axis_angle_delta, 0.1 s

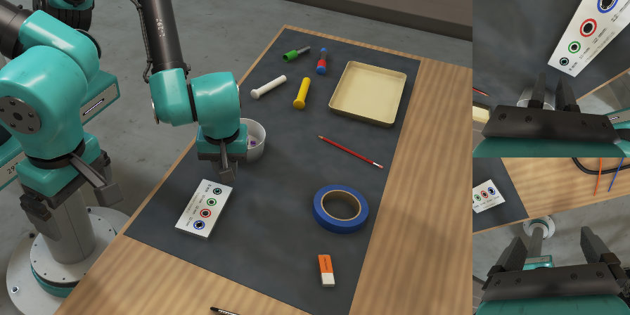R 596 -320 232, 0 0 -100, 0 -100 0, 94. L 667 -11 71, 5 12 -99, -91 -41 -9, 21. Camera 980 -569 723, -33 64 -70, 87 49 3

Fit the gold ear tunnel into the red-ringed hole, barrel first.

left position: -0.8 4.8 1.1; rotation: 0.94 -0.33 -0.13 3.8
